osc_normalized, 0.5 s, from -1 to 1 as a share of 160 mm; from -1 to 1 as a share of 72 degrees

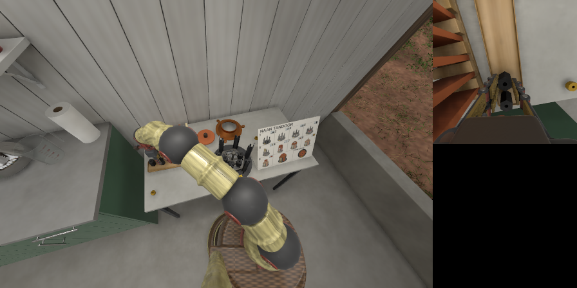R 464 580 59, 0 0 -100, -99 -12 0, 31. Base. Camera 47 202 923, 54 1 -84, 3 -100 1

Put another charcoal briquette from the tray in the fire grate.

[0.057, -0.388, 0.500, -0.003, 0.004, 0.194, 0.61, 0.000, 0.000, 0.000]
